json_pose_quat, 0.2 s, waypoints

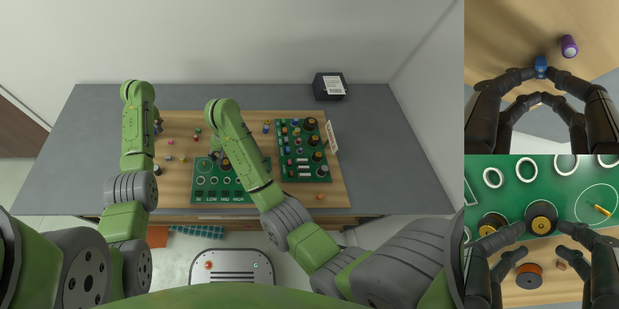R 474 22 61, 7 -1 -100, 16 99 0, 37, tips 18 -27 147, 18 26 147, -18 26 147, -18 -26 147. L 626 338 41, 24 23 -94, -69 72 0, 7, tips 18 10 146, 18 -13 146, -18 -5 145, -18 5 145. Base. Head 0 60. Camera 100 1 730, 50 0 -87, 0 -100 0
{"right": {"position": [0.474, 0.022, 0.061], "rotation": [0.034, 0.082, 0.996, -0.004], "gripper": 0.037, "thumb": [0.018, -0.027, 0.147], "index": [0.018, 0.026, 0.147], "middle": [-0.018, 0.026, 0.147], "ring": [-0.018, -0.026, 0.147]}, "left": {"position": [0.626, 0.338, 0.041], "rotation": [0.159, -0.365, 0.915, 0.065], "gripper": 0.007, "thumb": [0.018, 0.010, 0.146], "index": [0.018, -0.013, 0.146], "middle": [-0.018, -0.005, 0.145], "ring": [-0.018, 0.005, 0.145]}, "base": [0.000, 0.000, 0.000], "head": [0.001, 1.049]}

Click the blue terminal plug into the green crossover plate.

{"right": {"position": [0.474, 0.014, 0.091], "thumb": [0.019, -0.027, 0.146], "index": [0.018, 0.027, 0.147], "ring": [-0.018, -0.026, 0.146]}, "left": {"position": [0.624, 0.336, 0.050], "rotation": [0.159, -0.367, 0.914, 0.065], "gripper": 0.000, "thumb": [0.019, -0.020, 0.126], "index": [0.018, 0.029, 0.116], "middle": [-0.018, 0.034, 0.114], "ring": [-0.018, -0.034, 0.113]}}
